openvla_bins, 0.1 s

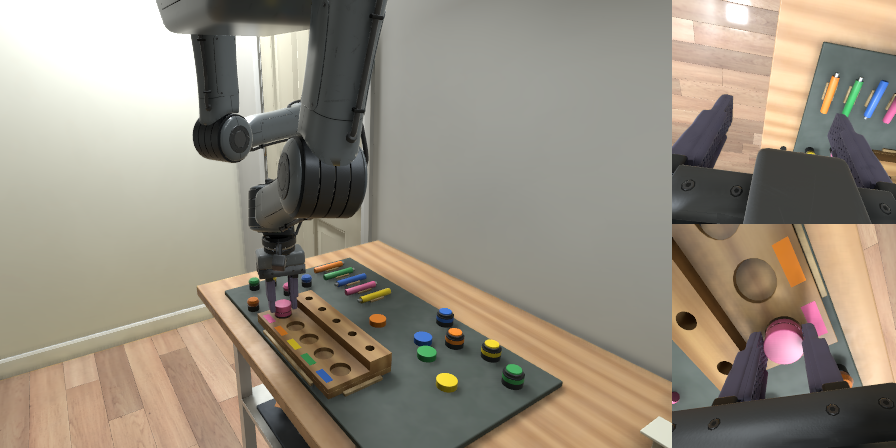R -113 169 951, 1 95 32, -96 10 -27, 35. L -37 -109 1265, 1 95 32, 53 27 -80, 94. Base. Camera 527, -1 -95 -32

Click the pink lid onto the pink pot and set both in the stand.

128 128 128 128 128 128 122 128 128 128 128 128 128 255 128 128 128
